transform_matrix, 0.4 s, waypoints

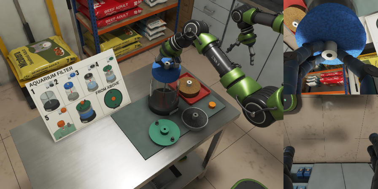R 606 -312 138, 0 0 -100, 100 0 0, 126, tips 0 -75 146, 12 74 147, -12 74 147. L 707 172 282, 30 -18 -94, 52 85 0, 17, tips 0 17 146, 12 -19 147, -12 -15 146. Base. Camera 165 778 966, 51 -44 -74, -65 -76 0
right matrix: 0.000 1.000 0.000 0.606 1.000 0.000 -0.001 -0.312 -0.001 0.000 -1.000 0.138; gripper: 0.126; thumb: 0.000 -0.075 0.146; index: 0.012 0.074 0.147; middle: -0.012 0.074 0.147
left matrix: -0.799 0.521 0.300 0.707 0.487 0.854 -0.185 0.172 -0.352 -0.002 -0.936 0.282; gripper: 0.017; thumb: 0.000 0.017 0.146; index: 0.012 -0.019 0.147; middle: -0.012 -0.015 0.146
base: 0.000 0.000 0.000

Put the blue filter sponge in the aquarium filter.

left matrix: -0.813 0.520 0.263 0.706 0.484 0.854 -0.192 0.173 -0.324 -0.029 -0.946 0.174; gripper: 0.002; thumb: 0.000 0.011 0.144; index: 0.012 -0.011 0.144; middle: -0.012 -0.013 0.145
